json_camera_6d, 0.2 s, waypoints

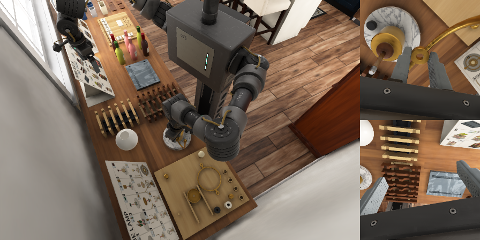R -428 -267 905, 0 49 87, -72 -60 33, 110. L -19 89 960, -2 49 87, -58 70 -41, 27. Base. Camera 1079, 0 -49 -87
{"right": {"position": [-0.428, -0.267, 0.905], "rotation": [-0.690, 0.630, -0.355, -0.723, -0.604, 0.335], "gripper": 0.110}, "left": {"position": [-0.019, 0.089, 0.960], "rotation": [0.813, 0.513, -0.276, -0.582, 0.702, -0.410], "gripper": 0.027}, "base": [0.000, 0.000, 0.000]}

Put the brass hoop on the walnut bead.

{"right": {"position": [-0.429, -0.267, 0.905], "rotation": [-0.690, 0.630, -0.356, -0.723, -0.603, 0.336], "gripper": 0.110}, "left": {"position": [-0.018, 0.035, 0.969], "rotation": [0.813, 0.512, -0.279, -0.583, 0.706, -0.402], "gripper": 0.000}, "base": [0.000, 0.000, 0.000]}
